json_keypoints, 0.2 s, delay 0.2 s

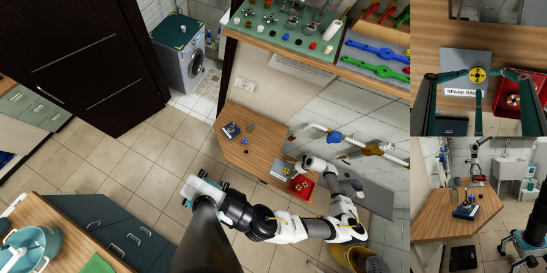R 477 -486 830, 0 0 -100, -45 -90 0, 59, tips 0 -36 200, 31 18 199, -31 18 200. Base. Camera 26 15 1978, 32 18 -93, 48 -88 -1
{"arm": {"points": [477.2, -486.4, 949.7, 494.8, -451.0, 829.8, 459.7, -521.5, 829.6], "thumb": [0.0, -35.6, 199.6], "index": [31.0, 18.2, 199.1], "middle": [-31.0, 18.2, 199.8]}, "base": [0.0, 0.0, 0.000]}

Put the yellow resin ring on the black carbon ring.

{"arm": {"points": [478.1, -482.9, 924.4, 494.9, -449.0, 804.4, 461.4, -516.3, 804.3], "thumb": [0.0, -32.6, 199.6], "index": [29.0, 17.2, 200.1], "middle": [-28.0, 16.2, 199.8]}}
